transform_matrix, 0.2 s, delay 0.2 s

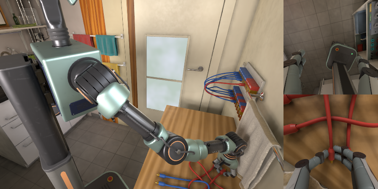R 522 -539 796, 10 -1 -100, 11 99 0, 10, tips 0 -13 143, 12 14 145, -12 15 146. L 273 255 800, 0 0 -100, 25 -97 0, 126, tips 0 75 145, 12 -74 147, -12 -74 147. Base. Camera -68 -616 1523, 54 67 -51, 77 -63 -2
right matrix: -0.988 0.115 0.098 0.522 0.114 0.993 -0.012 -0.539 -0.099 -0.001 -0.995 0.796; gripper: 0.010; thumb: 0.000 -0.013 0.143; index: 0.012 0.014 0.145; middle: -0.012 0.015 0.146
left matrix: 0.968 0.249 0.003 0.273 0.249 -0.968 0.001 0.255 0.003 0.000 -1.000 0.800; gripper: 0.126; thumb: 0.000 0.075 0.145; index: 0.012 -0.074 0.147; middle: -0.012 -0.074 0.147
base: 0.000 0.000 0.000

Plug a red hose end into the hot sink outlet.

right matrix: -0.988 0.116 0.100 0.520 0.115 0.993 -0.011 -0.540 -0.101 0.000 -0.995 0.805; gripper: 0.000; thumb: 0.000 0.017 0.125; index: 0.012 -0.010 0.134; middle: -0.012 -0.012 0.133
left matrix: 0.969 0.249 0.003 0.273 0.249 -0.969 0.001 0.254 0.003 -0.001 -1.000 0.800
